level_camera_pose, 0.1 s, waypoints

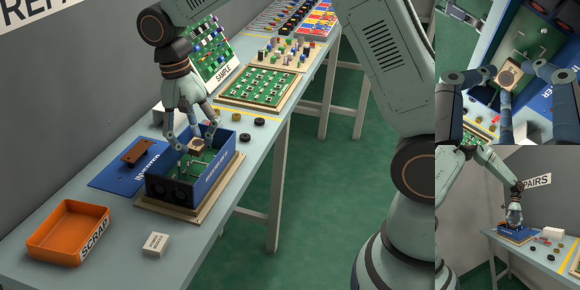R -44 516 813, 23 97 -9, -89 25 38, 43, tips 0 -25 145, 29 14 146, -28 13 146. Base. Camera 613, 0 54 84, 100 0 0
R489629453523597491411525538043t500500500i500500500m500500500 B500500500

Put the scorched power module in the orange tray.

R485621450523597490411525538029i492498498m508499498
